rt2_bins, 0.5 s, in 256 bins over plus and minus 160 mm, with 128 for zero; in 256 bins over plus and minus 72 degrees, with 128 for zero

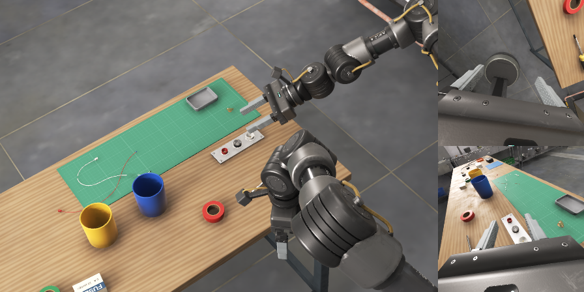R 607 -442 97, 84 36 -41, 39 -92 0, 57. L 456 -35 210, 0 0 -100, 0 -100 0, 110. Camera 335 787 1479, 18 -62 -76, -98 -18 -9

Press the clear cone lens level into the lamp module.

0 122 126 135 128 128 128 115 128 128 128 128 128 128 0
